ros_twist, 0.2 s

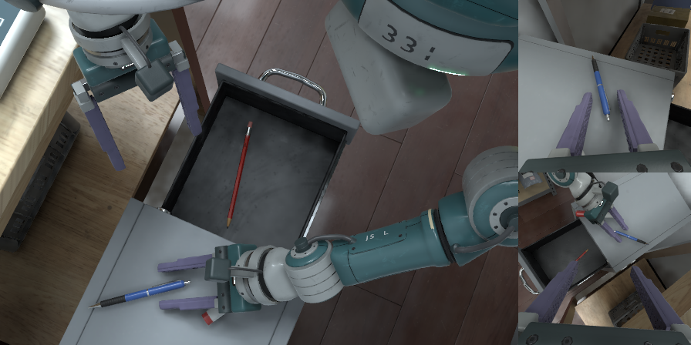R 280 -218 310, 35 27 -90, 78 -62 12, 80. L 423 -166 118, 39 -72 -58, -88 -47 0, 37. Camera 388 -40 965, -18 -9 -98, -40 91 -1

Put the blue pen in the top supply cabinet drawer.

right_twist: {linear: {x: 0.000, y: 0.000, z: 0.000}, angular: {x: 0.00, y: 0.00, z: 0.00}}
right_gripper: {position: 0.080}
left_twist: {linear: {x: 0.000, y: -0.002, z: 0.005}, angular: {x: 0.00, y: 0.00, z: 0.00}}
left_gripper: {position: 0.000}
